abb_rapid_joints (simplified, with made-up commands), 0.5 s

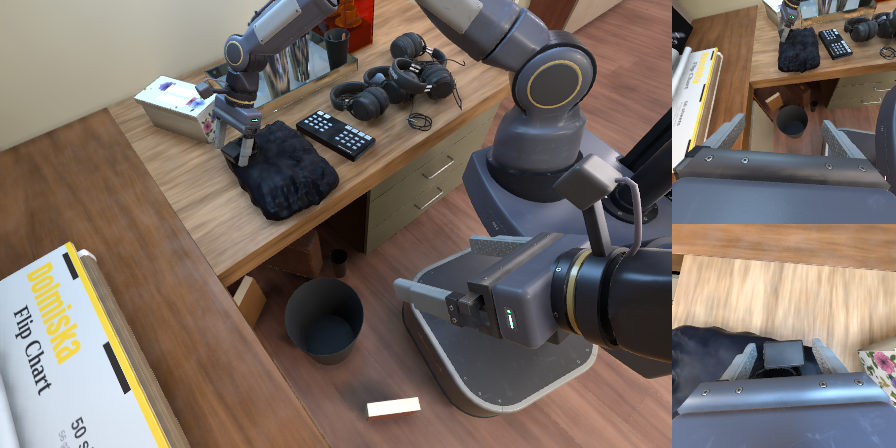R joints 41 51 1 62 16 42 100, 583 -532 743, 47 18 -87, 41 -91 4, 80. L joints -23 11 -8 120 39 33 76, 410 15 966, 26 -68 -68, -96 -15 -22, 110. Torso joints 419. Camera 572 116 1289, -20 -52 -83, -91 41 -4
T_ROB_R: MoveAbsJ [41.3,50.7,1.3,61.6,16.4,42.2,99.5], v10, fine, tool0;
T_ROB_R: g_MoveTo 80.0;
T_ROB_L: MoveAbsJ [-22.7,10.9,-7.6,119.8,39.3,32.9,75.9], v10, fine, tool0;
T_ROB_L: g_MoveTo 110.0;
Set_torso [419.4];

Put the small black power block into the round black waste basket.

T_ROB_R: MoveAbsJ [41.4,50.6,1.5,61.9,16.5,41.7,99.2], v10, fine, tool0;
T_ROB_R: g_MoveTo 40.0;
